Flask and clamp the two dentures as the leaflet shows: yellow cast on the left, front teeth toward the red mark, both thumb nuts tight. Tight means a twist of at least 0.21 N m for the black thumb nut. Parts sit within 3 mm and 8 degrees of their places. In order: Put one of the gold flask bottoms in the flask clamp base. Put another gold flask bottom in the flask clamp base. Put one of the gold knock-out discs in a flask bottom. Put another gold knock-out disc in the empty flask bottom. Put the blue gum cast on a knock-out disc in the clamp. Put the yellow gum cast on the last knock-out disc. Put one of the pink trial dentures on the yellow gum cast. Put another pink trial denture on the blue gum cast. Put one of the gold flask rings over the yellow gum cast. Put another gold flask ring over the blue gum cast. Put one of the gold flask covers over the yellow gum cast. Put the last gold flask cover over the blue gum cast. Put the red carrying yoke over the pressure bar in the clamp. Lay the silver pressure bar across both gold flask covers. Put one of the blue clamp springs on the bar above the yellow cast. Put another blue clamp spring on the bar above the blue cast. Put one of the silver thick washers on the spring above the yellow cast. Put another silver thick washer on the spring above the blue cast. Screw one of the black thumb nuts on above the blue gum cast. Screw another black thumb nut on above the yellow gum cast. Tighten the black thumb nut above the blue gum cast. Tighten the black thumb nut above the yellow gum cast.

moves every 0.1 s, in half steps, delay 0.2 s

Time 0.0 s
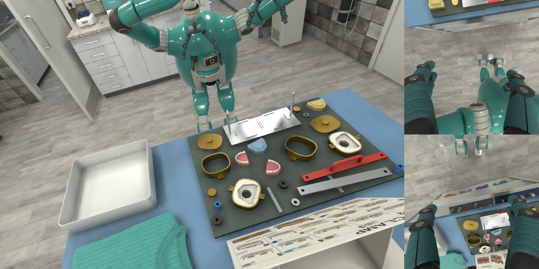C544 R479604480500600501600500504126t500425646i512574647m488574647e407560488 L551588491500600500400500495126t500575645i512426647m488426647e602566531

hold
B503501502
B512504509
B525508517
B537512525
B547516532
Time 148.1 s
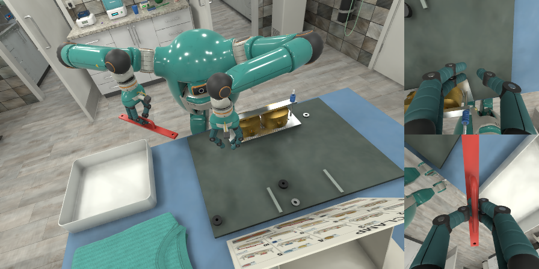C544 R422624405496600502446500416000t500501642i512501644m488501644e364570448 L497640378500600501400500503019t500518646i512483647m488483647e563583411

hold
Lt500501500
Lt500508503i500492503m500492503
Lt500526505i500474505m500474505
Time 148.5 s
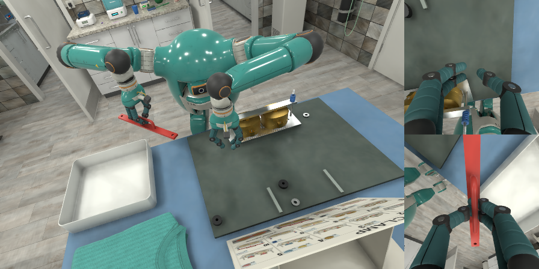C544 R422624405496600502446500416000t500501642i512501644m488501644e364569448 L497640378500600500400500503019t500518646i512483647m488483647e563583412

Lt500543503i500458503m500460503
Lt500547497i500457498m500453497
Li500466495m500466495
Lt500518495
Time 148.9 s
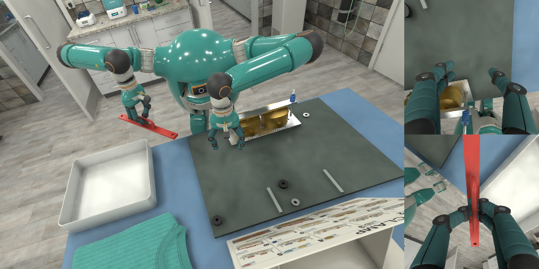C544 R422624405496600502446500416000t500501642i512501644m488501644e364569448 L497640378500600500400500503081t500550651i512452652m488453652e563583412

Rt500522484
Ri500482489m500482489
Lt500500499
Ri500481489m500481489 B500501505
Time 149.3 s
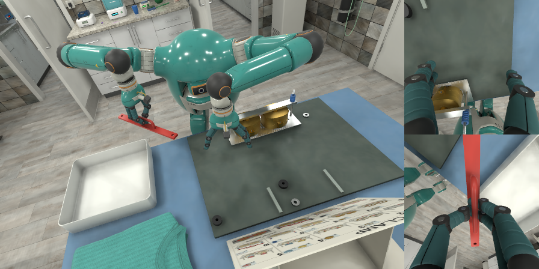C544 R422624405496600502446500416000t500501642i512501644m488501644e364569448 L497640378500600500400500503126t500575646i512427647m488427647e563583412

Lm500499500 B500502514
B500502526
Lt500500501 B500503536
B500504545
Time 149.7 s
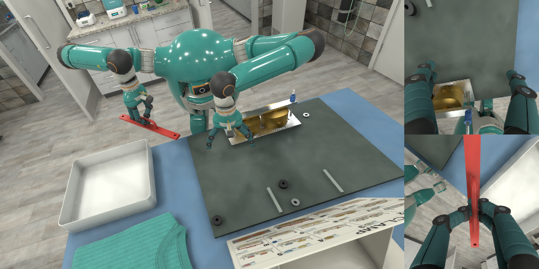C544 R427624403496600502450500414000t500501642i512501644m488501644e367569443 L503640379500600500400500499126t500575645i512426647m488426647e568583415

B500505553
B500506561
B500507567
B500507572
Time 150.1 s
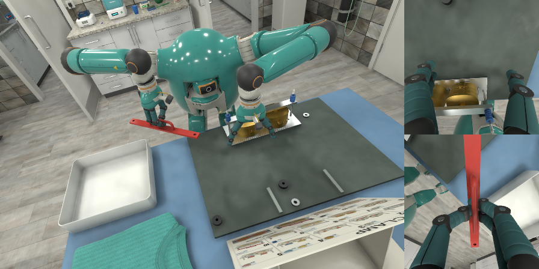C544 R446624397496600502464500407000t500501642i512501644m488501644e380569427 L525640385500600500401500483126t500575646i512426647m488426647e583583431

B499507577
B499508579
B500508581
B500508581
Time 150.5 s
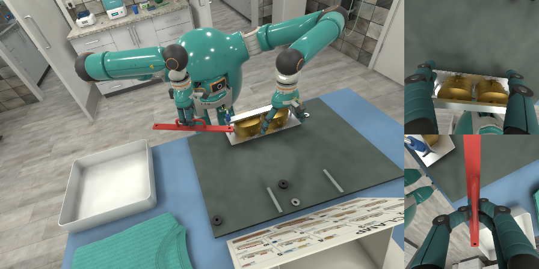C544 R474624393496600501485500401000t500501642i512501644m488501644e404569408 L554640399500600500408500462126t500575646i512426647m488426647e601583457

B500508579
B499507577
B499507571
B500506565
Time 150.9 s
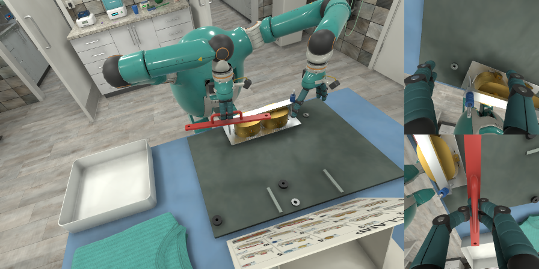C544 R502624395496600500506500400000t500501642i512501644m488501644e426569397 L579640418500600500418500443126t500575646i512426647m488426647e611583481

B500506559
B500505551
B500504542
B500503533
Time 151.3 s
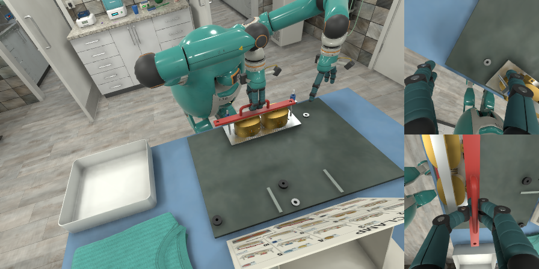C544 R527624404496600499527500404000t500501642i512501644m488501644e457569389 L598640441499600500431500428126t500575646i512426647m488426647e617583513

B500502523
B500501512
hold
hold
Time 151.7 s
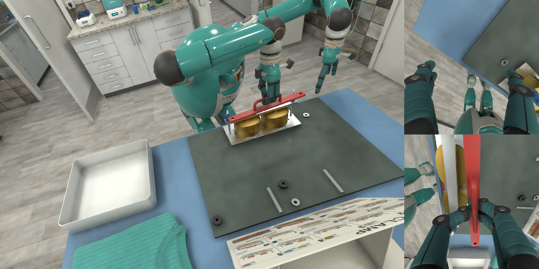C544 R536624408496600498534500406000t500501642i512501644m488501644e466569388 L603640450499600500437500423126t500575646i512426647m488426647e617583523

R494494520500504498500 Lt500496500i500504500m500504500 B500500500
R488490542498508496500 Lt500488500i500512500m500512500
R484486562496512496500t500523484
R480486568498514496500 Lt500491499i500510499m500510499
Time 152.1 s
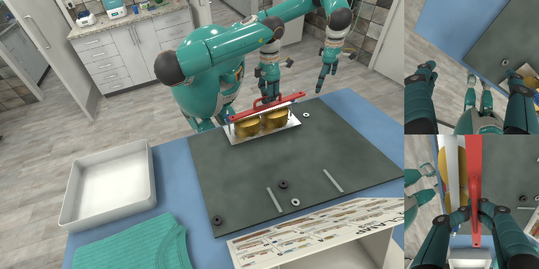C544 R535623412497600498531499405000t500501642i512501644m488501644e466568388 L603640450500600500437500423121t500570646i512432648m488431647e617583523

R484496550498510496500 Lt500493499i500509499m500510499
R492506524 Lt500494500i500503500m500504500
R498506508 Lt500495500i500504500m500504500
Lt500497502i500507501m500507501
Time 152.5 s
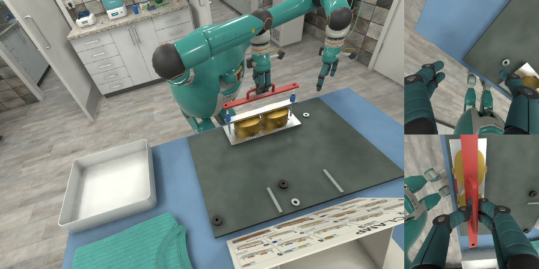C544 R532623422500600496524496403000t500501642i512501644m488501644e466566390 L603640451500600500437500423098t500558646i512443647m488444646e617583524

Lt500502500i500503500m500503500
Lt500499500m500502500
Lt500486500i500510500m500510500
Lt500498499i500499500m500499500
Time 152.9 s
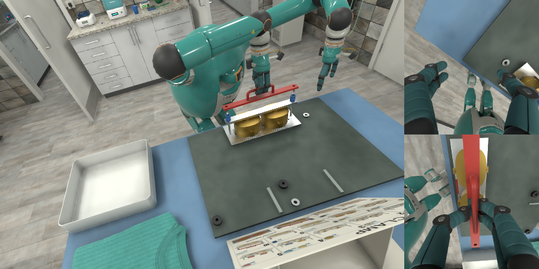C544 R532623422500600496525497403000t500501642i512501644m488501644e466566390 L603640451500600500437500423093t500557647i512447647m488448647e617583523

Lm500497500
R500496500500502500500
Li500497499
R500498500500500500500
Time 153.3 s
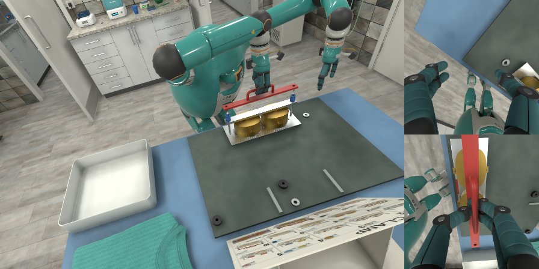C544 R532623422500600496525497403000t500501642i512501644m488501644e466566390 L603640451500600500437500423089t500554646i512448647m488448647e617583524

hold
R500504500500502498500
R502512500
R502518500
